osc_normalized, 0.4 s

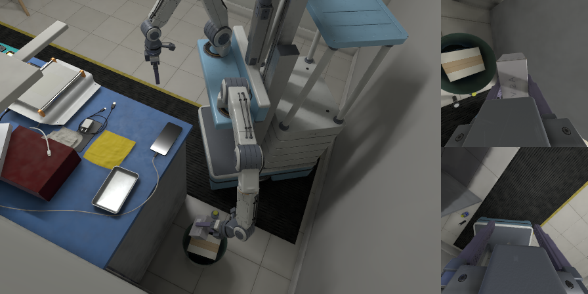R 586 -76 736, 0 0 -100, 0 -100 0, 80. L 468 612 493, 57 -34 -75, 64 -38 66, 43. Camera 568 924 1729, -18 -49 -86, -98 19 10

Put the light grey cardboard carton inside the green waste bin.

[-0.001, -0.002, -0.220, 0.000, 0.000, 0.000, -1.00, 0.000, -0.001, -0.219, 0.000, 0.000, 0.000, -0.01]
